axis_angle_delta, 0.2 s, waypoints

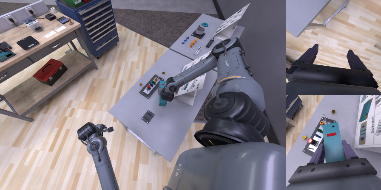R 290 -534 139, 29 -60 -74, -90 -44 0, 56. L 464 -9 147, -1 -5 -100, -56 83 -3, 94. Base. Camera 193 -55 897, 24 -40 -88, -86 -52 0

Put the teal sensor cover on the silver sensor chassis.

right position: 1.9 -1.3 1.0; rotation: 0.00 0.00 -1.00 6.5; gripper: 4.6
left position: 0.0 0.0 0.0
base: 0.0 0.0 0.0
